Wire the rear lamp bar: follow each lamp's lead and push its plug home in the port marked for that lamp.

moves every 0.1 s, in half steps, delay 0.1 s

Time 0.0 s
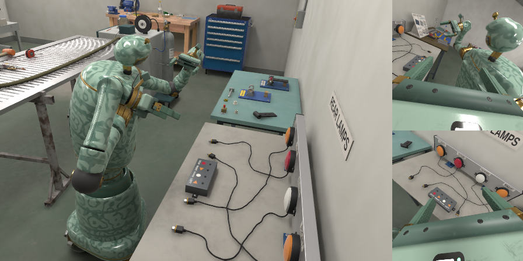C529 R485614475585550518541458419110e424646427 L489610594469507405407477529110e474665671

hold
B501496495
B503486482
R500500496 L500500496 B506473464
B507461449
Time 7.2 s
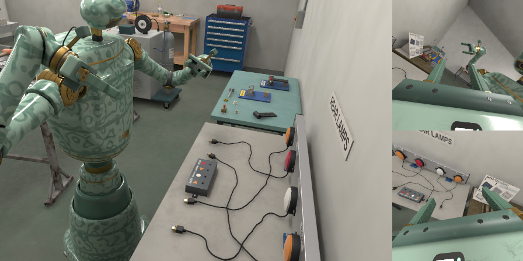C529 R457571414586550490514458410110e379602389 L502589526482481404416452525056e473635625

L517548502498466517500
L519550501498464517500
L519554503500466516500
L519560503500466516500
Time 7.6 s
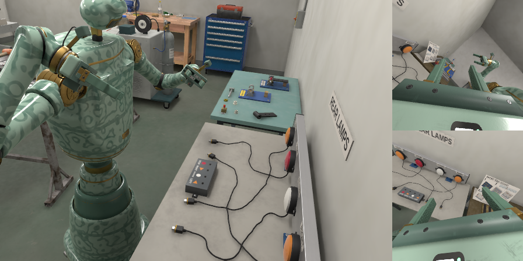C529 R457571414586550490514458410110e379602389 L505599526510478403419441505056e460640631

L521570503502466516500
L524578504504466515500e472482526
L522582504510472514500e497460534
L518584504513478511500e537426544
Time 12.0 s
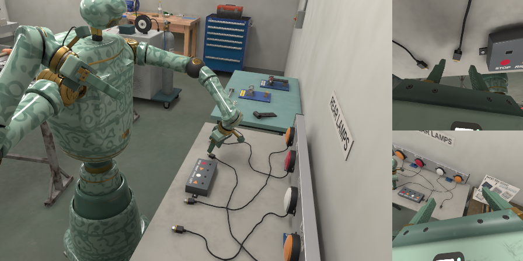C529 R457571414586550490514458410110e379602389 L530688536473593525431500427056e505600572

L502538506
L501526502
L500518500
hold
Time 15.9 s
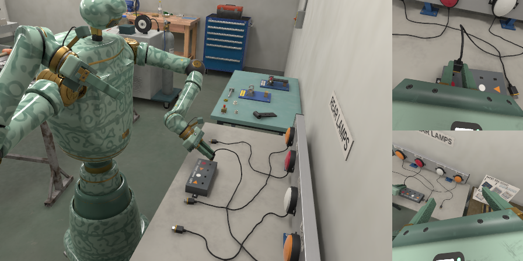C529 R457571414586550490514458410110e379602389 L525676506578558476468505405020e505605577

L492496479487494476500
L493496483489496482500
L495498489492498488500
L497500495496498493500
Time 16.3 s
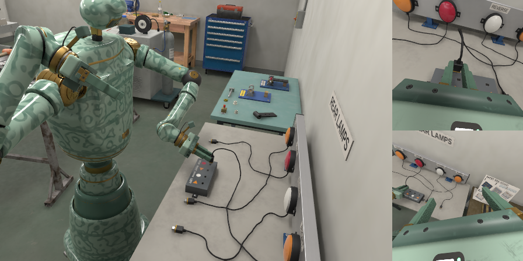C529 R457571414586550490514458410110e379602389 L524675502588540475473500404020e501615572

hold
hold
hold
hold
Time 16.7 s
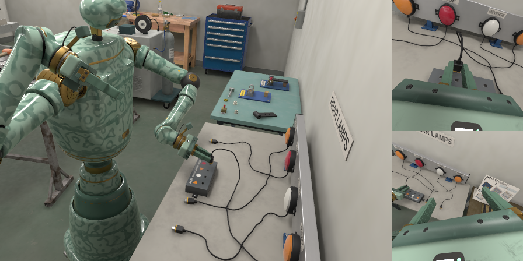C529 R457571414586550490514458410110e379602389 L523675501590537475474499404020e500617571

hold
hold
hold
hold
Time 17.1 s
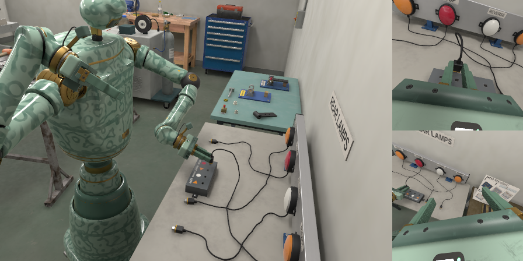C529 R457571414586550490514458410110e379602389 L523675501590537475474500404020e500617571

hold
hold
hold
hold
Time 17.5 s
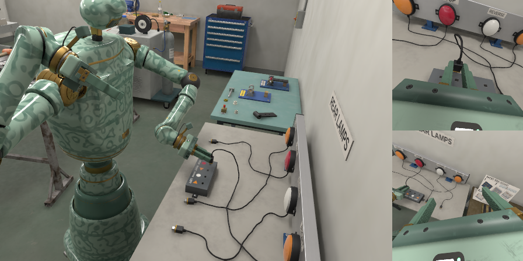C529 R457571414586550490514458410110e379602389 L523675501590537475474500404020e500617571

hold
hold
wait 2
L495504495
L490512492
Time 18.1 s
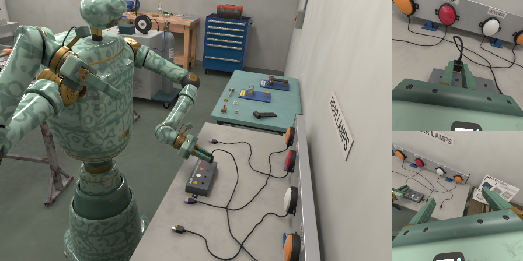C529 R457571414586550490514458410110e379602389 L523675501590537475474500404020e500617571

L487522491
L488526493e491514482
L493524496
L498520499
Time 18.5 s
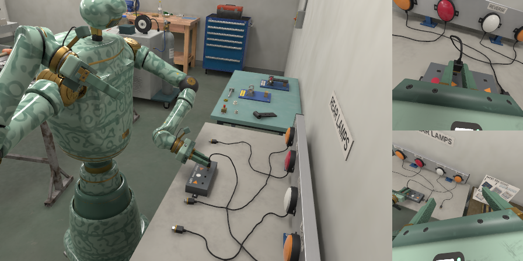C529 R457571414586550490514458410110e379602389 L521680499590537475474500404020e498620568

L500518500
L500516500
L500522500
L502528499
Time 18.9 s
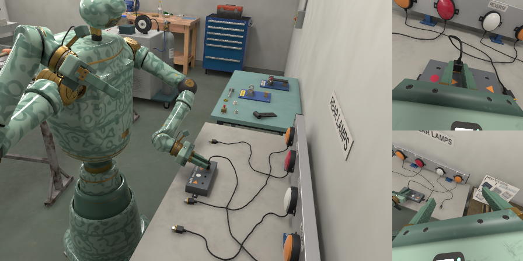C529 R456571415586549490513458410110e379602389 L521683499590536475474500404020e497622567

L502528499501500504500
L502526499
L502524499
R506500498501500502500
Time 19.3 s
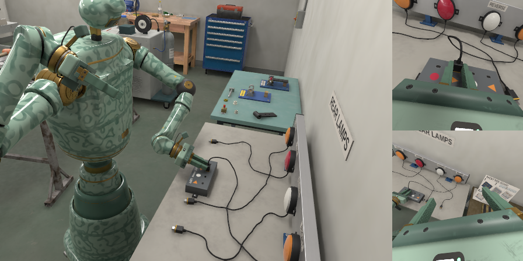C529 R456571415586549490513458410110e379602389 L521684499591534475474500403020e496624566

hold
hold
L502516499
L500508500
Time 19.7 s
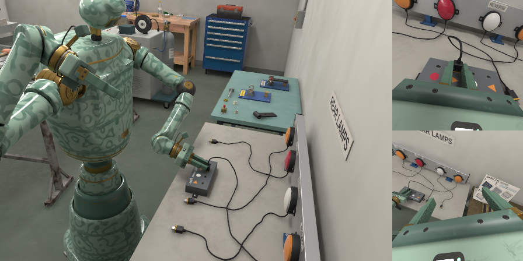C529 R456571415586550490514458410110e379601389 L521684499591534476474500403020e496624566

L500502500
L500496500
L498496501
hold
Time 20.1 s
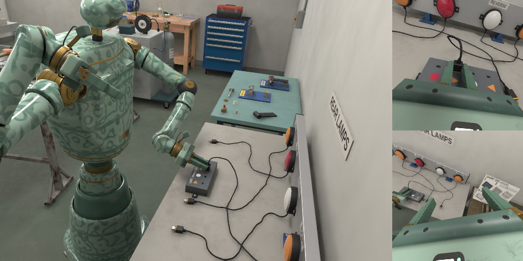C529 R457571414586550490514458410110e379601389 L521684499590536475473499404020e497623567

R498500501
hold
L498498501500500500500
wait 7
L498498501500500500513
